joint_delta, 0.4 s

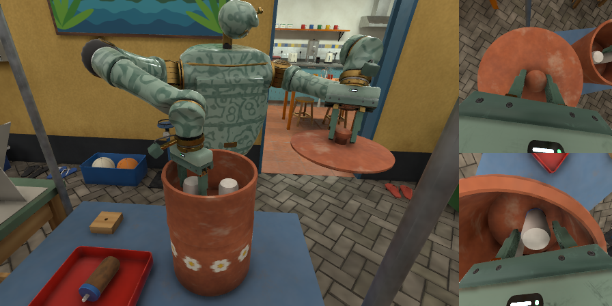R joints 119 36 -123 93 131 -82 131, 524 -215 274, 0 0 -100, -85 -52 0, 66. L joints 86 29 -49 86 109 -115 -135, 613 140 424, 37 -32 -87, -65 -76 0, 37. Torso joints 316. Base. Camera 1029 -272 628, -86 26 -44, 28 96 2

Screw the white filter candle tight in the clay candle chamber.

R576502509497585417514500 L508473481515490503541490
